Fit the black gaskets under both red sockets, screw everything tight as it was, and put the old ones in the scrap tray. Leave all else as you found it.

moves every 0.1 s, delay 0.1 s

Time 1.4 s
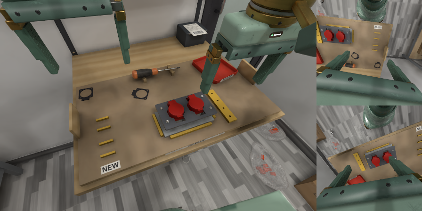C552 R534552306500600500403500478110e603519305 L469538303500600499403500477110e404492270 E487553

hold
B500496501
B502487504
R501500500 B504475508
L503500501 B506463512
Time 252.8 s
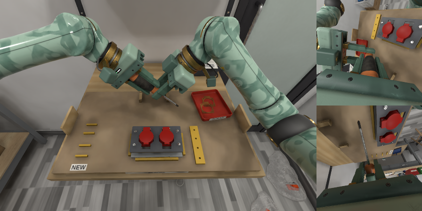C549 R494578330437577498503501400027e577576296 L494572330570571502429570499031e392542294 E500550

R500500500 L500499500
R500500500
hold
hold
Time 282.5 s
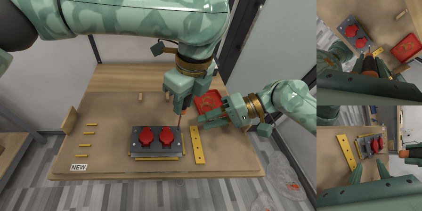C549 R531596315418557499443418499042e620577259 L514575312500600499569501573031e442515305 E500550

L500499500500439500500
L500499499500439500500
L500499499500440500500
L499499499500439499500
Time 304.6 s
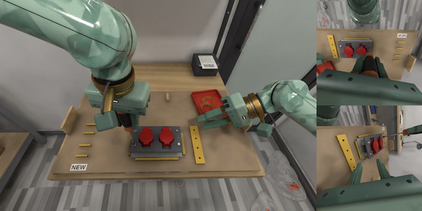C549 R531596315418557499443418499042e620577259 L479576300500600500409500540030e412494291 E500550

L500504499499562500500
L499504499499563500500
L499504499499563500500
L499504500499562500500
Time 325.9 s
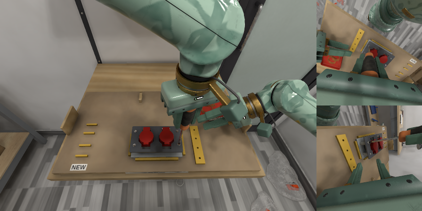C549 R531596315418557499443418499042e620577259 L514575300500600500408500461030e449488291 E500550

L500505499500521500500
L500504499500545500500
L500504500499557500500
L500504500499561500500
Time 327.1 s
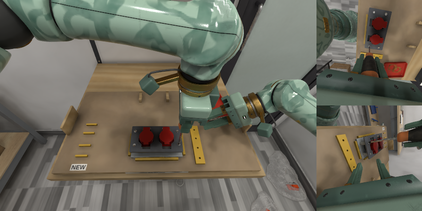C549 R531595315418557499443418499042e620576259 L514575300499600500518500598030e442515306 E500550

L499504499498563500500
L499504499498563500500
L500504499499562500500
L500504499499562500500
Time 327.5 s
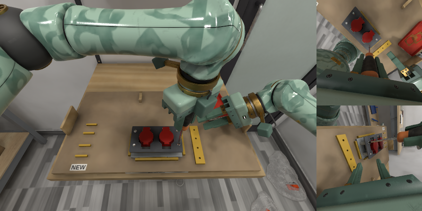C549 R531595315418557499443418499042e620576259 L514575300499600500593501538030e442528308 E500550

L500504499499563500500e504533501
L500504499498562500500e505534500
L500504499498563500500e505529499
L500504499499562500500e503520499
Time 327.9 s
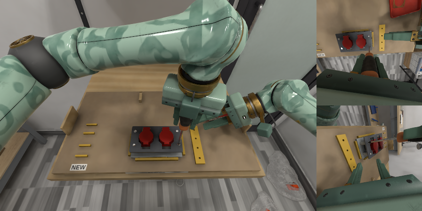C549 R531595315418557499443418499042e620576259 L514575300499600501592501461030e444537308 E500550

L500504499499563500500e500511499
L500504499499558500500e499506500
L500504500499538500500e499504500
hold
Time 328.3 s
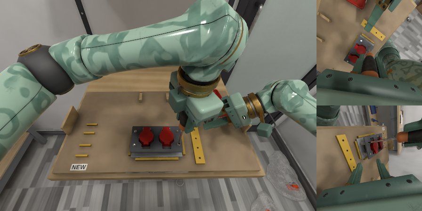C549 R531595315418557499443418499042e620577259 L514575300499600501530501405030e445541308 E500550

hold
hold
L500499499499497500500
L500495499499491500500
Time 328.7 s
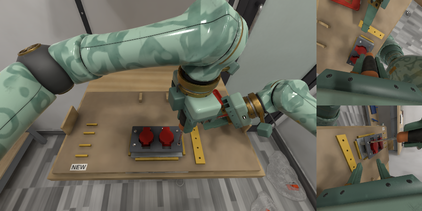C549 R531595315418557499443418499042e620576259 L514575300499600501530501405030e445540308 E500550

L499494500499476499500
L499496500500460499500
L499499500501448500500e495477500
L500499499501443500500
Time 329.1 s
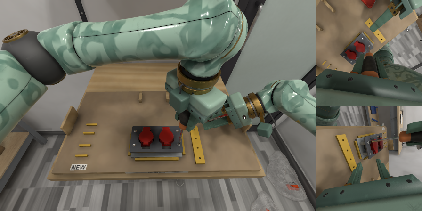C549 R531595315418557499443418499042e620576259 L514574300499600500574501433030e443532308 E500550

L500499499500440500500
L500499500500440499500
L500499500500440499500
L500499500500439500500e500473494
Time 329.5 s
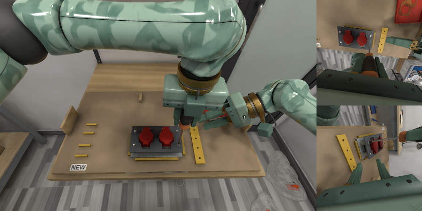C549 R531595315418557499443418499042e620576259 L514574300500600499599500514030e442520307 E500550

L500499499500439500500
L500499499500439500500
L499499499500439500500
L499499500501439499500
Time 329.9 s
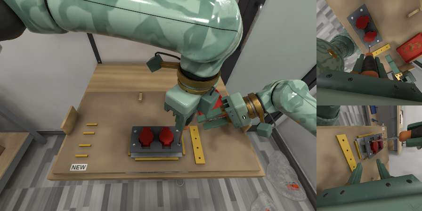C549 R531596315418557499443418499042e620577259 L514574300500600499551501586030e442508303 E500550

L500499500501439499500
L500499499500440500500
L500499499499440500500
L500499500500440499500
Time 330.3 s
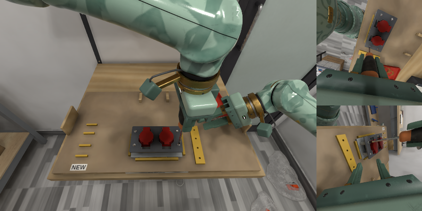C549 R531596315418557499443418499042e619577259 L514575300500600499465501594030e445497297 E500550

L500499500500439499500
L499499499500439500500
L500499499500440500500e507487489
L500499500500440500500e502498498
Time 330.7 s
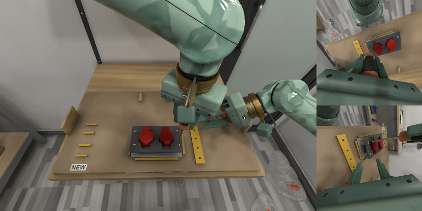C549 R531596315418557499443418499042e619577259 L514574300500600500405500531030e449488291 E500550

L499501500500439499500e500502501
L499503500500443499500e501501500
L500505499500464500500e503502501
L500506499500490500500e502504503
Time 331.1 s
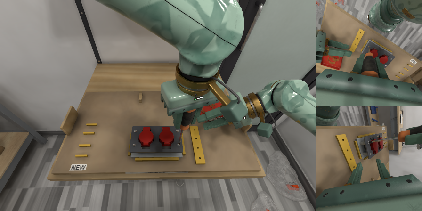C549 R531595315418557499443418499042e620576259 L514575300501600500408501461030e449488291 E500550

L500504499500521500500e495512510
L500504499500545500500
L500504500499557500500
L500504500499561500500
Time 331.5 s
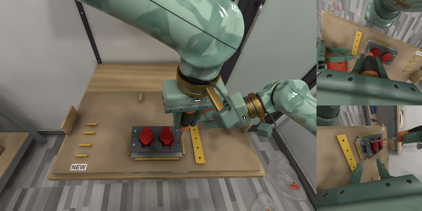C549 R531595315418557499443418499042e620576259 L514576300500600501400500497030e447492294 E500550

L500504499499563500500
L500504499499563500500
L500504500499562500500
L500504500499562500500
